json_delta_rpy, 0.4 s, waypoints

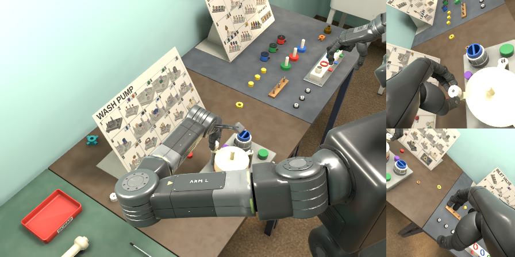R 420 -249 1143, 0 0 -100, 76 65 0, 62, tips 15 9 124, 24 85 126, 6 85 125, -10 40 66, -22 39 60. L 425 193 960, -3 -4 -100, -80 60 0, 17, tips 15 -29 124, 24 -63 125, 6 -60 125, -10 -43 56, -22 -42 51. Base. Camera -332 608 1927, 63 -28 -72, -41 -91 1

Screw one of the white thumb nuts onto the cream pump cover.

{"right": {"position": {"x": 0.2, "y": 0.0, "z": 0.0}, "thumb": {"thumb_x": 0.1, "thumb_y": -0.3, "thumb_z": 0.0}, "index": {"index_x": 0.0, "index_y": 0.2, "index_z": 0.0}, "middle": {"middle_x": 0.0, "middle_y": 0.2, "middle_z": 0.0}, "ring": {"ring_x": -0.1, "ring_y": 0.3, "ring_z": -0.7}, "little": {"little_x": 0.1, "little_y": 0.1, "little_z": -0.2}}, "left": {"position": {"x": -0.1, "y": 0.1, "z": -3.0}, "rotation": {"roll": 0.1, "pitch": 0.2, "yaw": 0.0}, "grip": 0.02, "thumb": {"thumb_x": 2.0, "thumb_y": -13.0, "thumb_z": -4.0}, "index": {"index_x": -1.5, "index_y": 8.5, "index_z": -2.7}, "middle": {"middle_x": 0.8, "middle_y": 3.1, "middle_z": -0.9}, "ring": {"ring_x": -0.5, "ring_y": 0.4, "ring_z": 0.2}, "little": {"little_x": 0.4, "little_y": 0.0, "little_z": 0.1}}}
